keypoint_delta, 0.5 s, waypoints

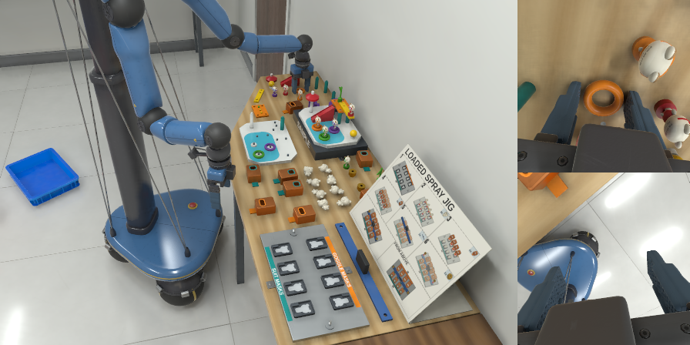R -106 991 1070, 0 100 0, -23 0 -97, 94. L 205 1081 1875, 0 100 0, -94 0 -33, 51. Base. Camera 1894, 1 64 76, 100 -1 0

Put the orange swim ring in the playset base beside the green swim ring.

R500500500 L500493500513501505488501496 B500500500
